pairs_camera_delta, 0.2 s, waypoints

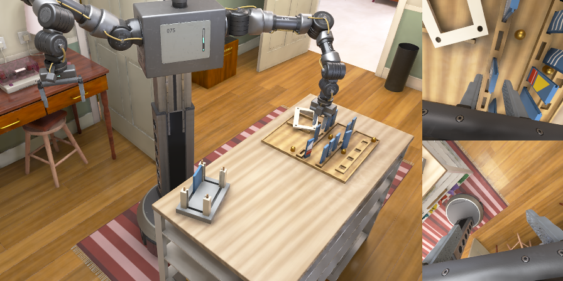R -505 -138 1302, -3 79 61, -94 19 -30, 110. L 519 -78 1815, -4 79 61, 76 42 -50, 35. Base. Camera 1141, 3 -79 -61

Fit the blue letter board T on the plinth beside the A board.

R: position x=+0 y=+0 z=+0 | L: position x=-1 y=+17 z=+12 rotation rx=+0.0 ry=-0.2 rz=-0.5 | base forward=+0 left=+0 turn_left=+0.0
